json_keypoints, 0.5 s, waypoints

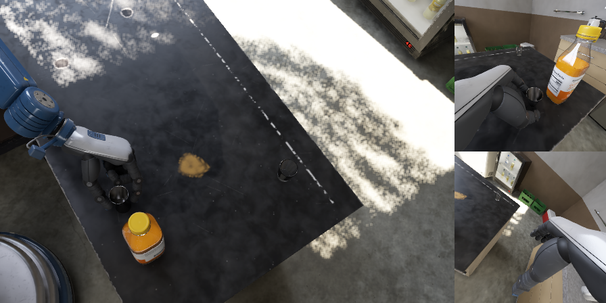R 579 -592 264, 0 0 -100, 100 0 0, 136, tips 21 -15 175, 30 148 177, 6 149 178, -18 150 173, -40 147 146. L 604 -120 44, -17 -61 -77, -96 26 0, 22, tips 21 -36 177, 21 -97 179, 9 -61 103, -14 -58 90, -30 -56 83. Camera 566 -449 987, 31 29 -90, 83 -55 11
{"right": {"points": [578.9, -592.3, 383.9, 500.5, -592.1, 264.1, 656.8, -592.2, 263.8], "thumb": [21.2, -15.5, 175.3], "index": [29.9, 148.4, 177.0], "middle": [5.6, 149.1, 178.0], "ring": [-17.8, 149.7, 172.7], "little": [-39.9, 147.0, 145.9]}, "left": {"points": [624.4, -47.0, 137.3, 584.4, -114.7, 44.3, 624.6, -125.7, 44.4], "thumb": [21.2, -36.1, 176.6], "index": [21.4, -97.2, 178.5], "middle": [9.0, -61.0, 103.5], "ring": [-14.0, -57.6, 90.1], "little": [-30.5, -56.0, 83.1]}}

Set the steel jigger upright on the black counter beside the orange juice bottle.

{"right": {"points": [578.9, -592.2, 383.9, 500.6, -592.1, 264.0, 656.9, -592.2, 263.8]}, "left": {"points": [632.6, -18.9, 176.6, 592.4, -86.6, 83.7, 633.0, -97.8, 83.7], "thumb": [21.4, -36.4, 176.6], "index": [21.2, -96.8, 178.5], "middle": [8.8, -62.3, 105.5], "ring": [-14.0, -57.6, 93.1], "little": [-29.6, -55.1, 84.8]}}
